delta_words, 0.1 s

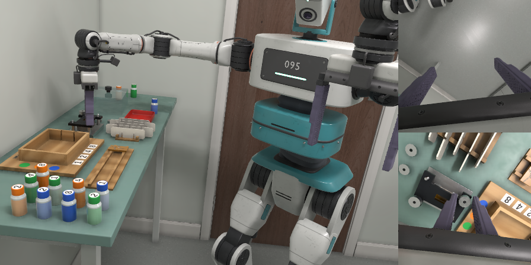R -330 394 1120, 0 100 0, 33 0 -94, 33. L 298 228 603, 0 100 0, 74 0 -67, 128. Base. Camera 457, 3 34 94, 100 -9 0

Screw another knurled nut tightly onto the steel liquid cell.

R right 0 ccw 2 close 31 L right 0 B500500500
